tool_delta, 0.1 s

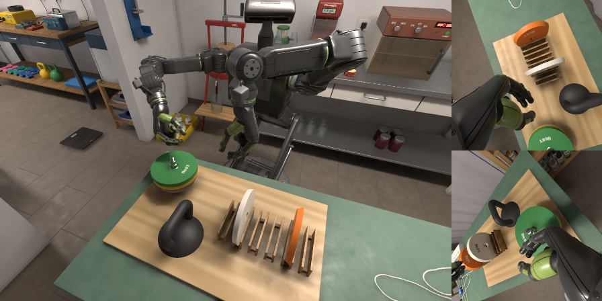R -155 460 579, 85 26 -45, -49 71 -51, 13, tips 15 33 124, 24 60 126, 6 61 125, -10 40 66, -21 39 59. L 1 402 441, -61 79 -6, -78 -59 21, 13, tips 15 -33 124, 24 -61 125, 6 -61 125, -10 -40 66, -22 -40 59. Base. Camera 637, -1 67 74, 100 1 0

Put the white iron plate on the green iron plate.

R492494536501492471499t500500500i500500500m500500500r500500500l500500500 L523479498520500510499t501500500i500500500m500501500r500500500l501500500 B500500500
